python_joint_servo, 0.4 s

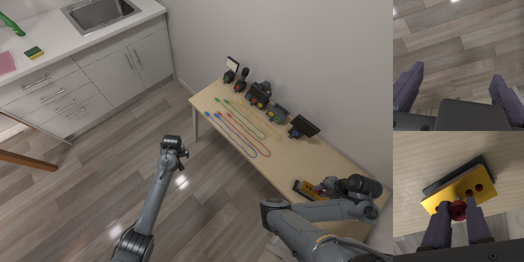R joints 16 -1 98 100 -66 -107 -146, 152 -596 102, 0 0 -100, -92 -39 0, 23. L joints 12 -6 -29 82 11 -96 18, 462 35 85, 0 0 -100, 0 -100 0, 94. Torso joints 627. Base. Camera 220 -13 878, 42 -9 -90, -22 -98 0
right.servo_j([0.285, -0.013, 1.710, 1.752, -1.152, -1.874, -2.550])
right.gripper.move(0.023)
left.servo_j([0.217, -0.098, -0.498, 1.436, 0.185, -1.675, 0.322])
left.gripper.move(0.094)
torso.move(0.627)
base.move(0.000, 0.000, 0.000)

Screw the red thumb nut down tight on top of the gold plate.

right.servo_j([0.276, -0.010, 1.703, 1.741, -1.153, -1.866, -2.541])
right.gripper.move(0.000)
